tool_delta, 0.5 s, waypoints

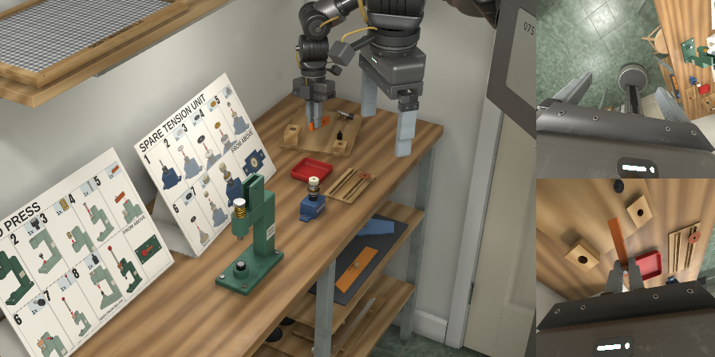R 127 1091 1977, 3 98 -21, 80 -15 -58, 11. L 167 571 1024, 0 100 0, -29 0 96, 110. Camera 1189, 0 54 84, 100 0 0

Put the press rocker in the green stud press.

R332609476485455506489 L499500500500500500500
